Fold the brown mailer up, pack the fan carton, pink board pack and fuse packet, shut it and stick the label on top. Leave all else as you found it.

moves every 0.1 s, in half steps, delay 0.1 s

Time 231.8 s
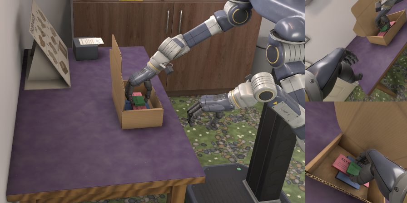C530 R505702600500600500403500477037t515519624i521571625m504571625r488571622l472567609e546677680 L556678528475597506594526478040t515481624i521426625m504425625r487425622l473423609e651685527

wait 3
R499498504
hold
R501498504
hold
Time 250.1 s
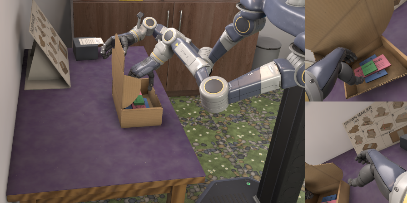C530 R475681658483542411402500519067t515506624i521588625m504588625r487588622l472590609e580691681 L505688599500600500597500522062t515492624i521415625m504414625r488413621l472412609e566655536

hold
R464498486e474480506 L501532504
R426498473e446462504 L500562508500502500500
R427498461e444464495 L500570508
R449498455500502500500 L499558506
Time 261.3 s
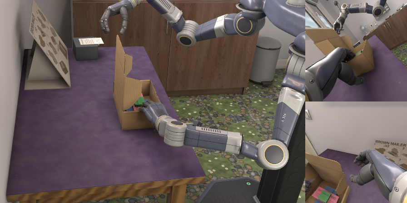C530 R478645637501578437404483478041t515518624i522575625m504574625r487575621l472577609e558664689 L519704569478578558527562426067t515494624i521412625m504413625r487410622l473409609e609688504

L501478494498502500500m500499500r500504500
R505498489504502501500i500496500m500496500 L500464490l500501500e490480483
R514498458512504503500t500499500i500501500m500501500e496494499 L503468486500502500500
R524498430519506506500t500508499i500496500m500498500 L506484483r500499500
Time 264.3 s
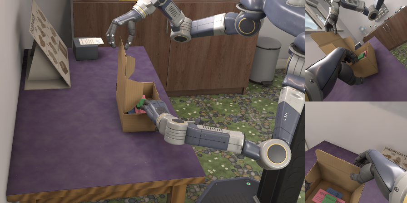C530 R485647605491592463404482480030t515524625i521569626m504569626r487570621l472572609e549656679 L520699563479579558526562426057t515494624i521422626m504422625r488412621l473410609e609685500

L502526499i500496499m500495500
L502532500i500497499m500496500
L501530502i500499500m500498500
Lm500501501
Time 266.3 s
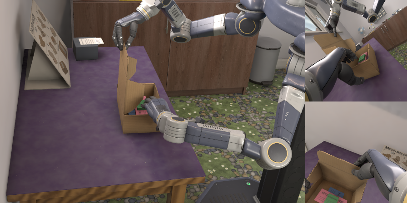C530 R488647602489592463403482483000t515538624i521551626m504551625r487550622l472551609e548656678 L521695560481579558524561425067t515494624i521413625m504412625r487412622l473410609e608683498

Rm500494497r501494497l502498499 L502530500
L502532500
R502498500500502502500 L502534499
R508500502499502512500l501499500 L502526499
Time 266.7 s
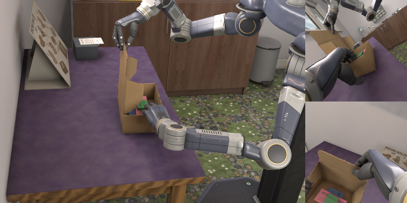C530 R488647602489592463403482483000t515538624i520550626m504550624r487549622l472549609e548656678 L521701560481578559523562425069t515494624i521412625m504410625r487411622l473410609e609685500

R516504504496500526500 Lm500504500
R519506505494500534500 L502516500m500506500r501505500
R519508505494502534500e538552521 Li501504501m500507500r501506500
R518510504494502534500e543554518 Li501505501m500508500r501507501
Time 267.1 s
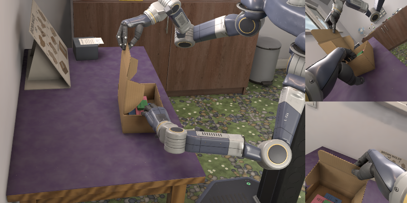C530 R491648602471587460409463484000t515538624i520550626m504550624r487548622l472549609e553664681 L521703560480578560523563426071t515495624i521409625m504407625r487407621l473410609e610686501

R518512504494500536500m500496498r502495498l500499499e549562511 Lm500509500r501508501
R516514504494500536500e556568505 Li500505500m500510500r501509501
R516518504494502536500e564570498 Li500506500m500511500r501510501
R514520503494502536500 Lm500511500
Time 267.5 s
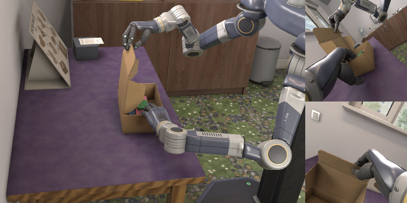C530 R494648603450575456421440486000t515538624i520551626m504550624r488548622l472549609e563676684 L521702560480577560523563426070t515495624i522411625m504408625r487408621l473410609e609686501

R512522503494502534500 Li499505500m500511500r501510501
R510524502494502534500 Li499505500m500512499r501510501
R509526504494500536500 Lr501511501
R507528504494500536500t503530486m501497499l500499500 Li500505500m500512499
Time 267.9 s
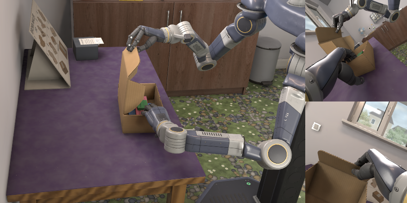C530 R497650603432557454440421490000t515538624i520551626m503550624r488549622l472550609e578690681 L521702560479577560522563426069t515495624i521412625m504410625r487409621l473410609e609686501

R505530503494502534500 Lm500513499r501511501
R503532503494502534500
R501530502492502533500 Lm500513499r501512501
R501532502492502533500
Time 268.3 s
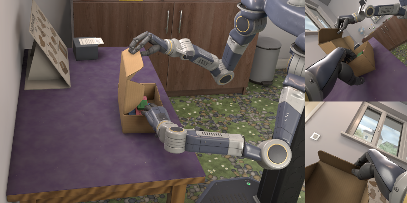C530 R499653603420535452464407493000t515539624i520551626m504551625r487549622l472550609e598702672 L521702560479577560522563426068t515495624i521412625m504410626r487410621l473410609e609686501

R500532502492500533500
R498534501493500531500 Lm500513498r502512501
R498536501493500531500t503529486r501493496l500497499 Li500504501
R496540499493500531500 Lm500514498
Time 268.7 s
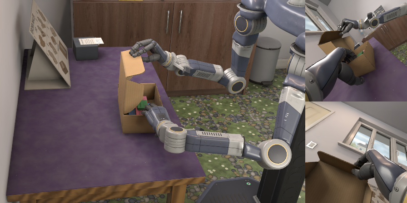C530 R500657603414511451489401498000t515539624i520551626m504551625r487550623l472550610e610706661 L521702560479577560522564426068t515495624i521413625m504411625r487410621l473410609e609686501

R494542501493500531500 Lr501512501
R492532500495500521500 Lr501512501
R492520500
Li499503500
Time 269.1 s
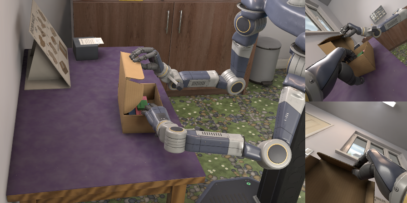C530 R500662603413491451510401501000t514538624i520550625m504551625r486551622l471550609e609706659 L521702560479577560522564426067t515495624i521413626m504411625r487411622l473410609e609686501

Lm500514498r501513500
Ri499484493r502491496l501498499 Li499503499
L500510502495502495500
L500498510495506495500
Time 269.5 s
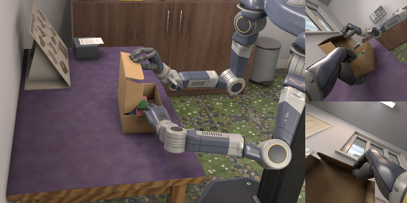C530 R500662603413491451510401501000t515538624i521550625m504551625r486551622l472550609e609706659 L521702560479577560522564426067t515495624i520414625m504412625r487412622l473410609e609686501

R496510501 L500488510i500501500
L501480506i501498500r502507500e491484488
Ri497485493r503491495 L502474490i501497500m501505498r501503500
L503474470m501501499r500497500
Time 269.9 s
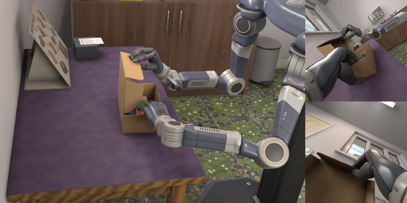C530 R499662603413491451510401501000t515538624i522549625m504551625r486551622l472550609e609707659 L521699562482579559521562424060t515494624i521414625m504423624r489422622l473410609e607684500

L504482474m500492501r499491500
Ri496486494m500497499r501492496 L501492488m499489502r499491500
Lr499494500
Lm500495501
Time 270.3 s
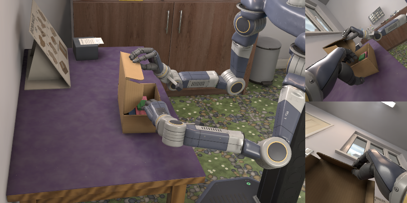C530 R499662603413491451510401501000t515538624i522550626m504551625r487551622l472550609e609707658 L521696557483579559522562424065t515494624i521413625m504415625r488414622l473410609e607682498

Ri498484493 Lr500499500
L502508500
L503520497
L501524496
L500524498
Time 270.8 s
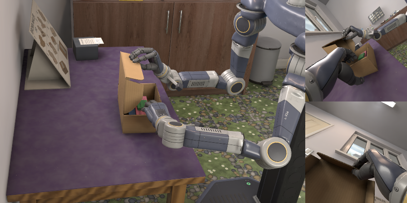C530 R499662603413491451510401501000t514538624i522550625m504551625r487551622l472550609e609707659 L521698557483579559521562424067t515494624i521413625m504412626r488412622l473410609e607682498

L500524500
L502522500
L502522500m500503500
Lm500506500
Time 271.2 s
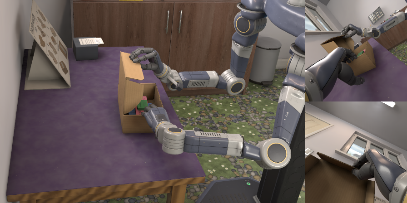C530 R500662603413491451510401501000t514538624i522550625m504551625r487551622l472550609e609706659 L521701556482578560521563425070t515494624i521411625m504408625r488412622l473410609e608684500

Lm500508500
Rt505530485i498485493r502491495l502497499 Li500505501m500510500
Rt504527488i498487494m500497499r502493496l501498499 Lm500511500
R498504500499500485500t502513496i500494498m500499500r501496498l501499500 L499516506i500506501m500512500
